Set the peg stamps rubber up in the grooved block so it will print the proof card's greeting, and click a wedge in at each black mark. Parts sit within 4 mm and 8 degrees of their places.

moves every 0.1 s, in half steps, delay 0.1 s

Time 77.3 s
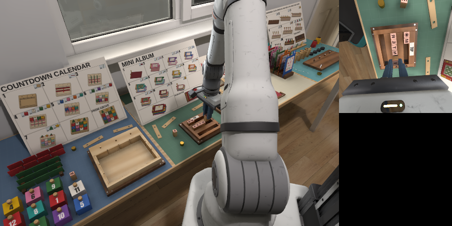C541 R541656422500600500445500583015e539517375

R497522500
R500522500
R500520500
R499518499
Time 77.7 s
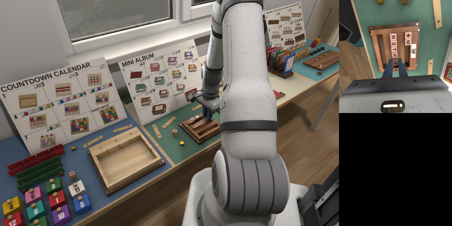C541 R540661422500600501444500583015e539520378

R499516499
R499510499
R500506500
hold
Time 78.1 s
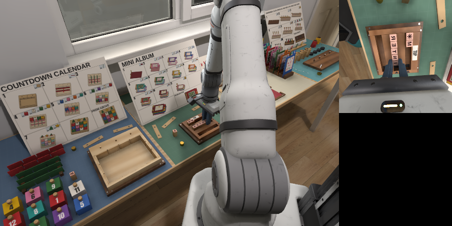C541 R540664422500600501444500583015e538522380

hold
R500500500500500500512
hold
hold
hold
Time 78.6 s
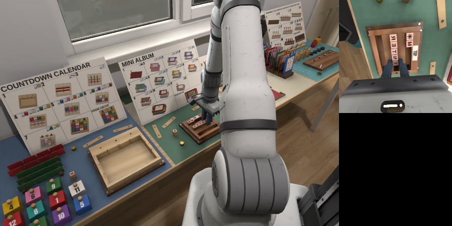C541 R540664422500600500444500583024e538522380

hold
hold
R500486500
R499466499
R487434493
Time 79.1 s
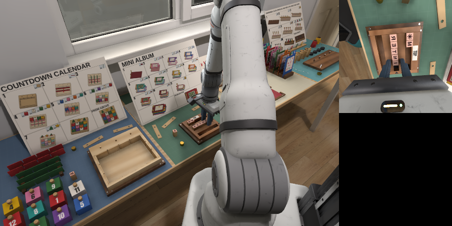C541 R540663422500600501444500583027e538521379

R471412486500500500503
R447412474
R421428460
R400458451499502501500
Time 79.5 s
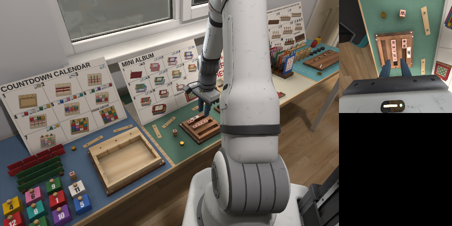C541 R534647419500600501444499583029e535510368

R387482441
R383496440
R380500440
R380502440499502501500
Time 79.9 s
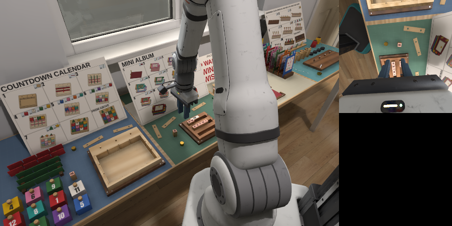C541 R510641407500600501445500583030e522504358

R380502440
R380502440
R381502439
R381506439499502501500
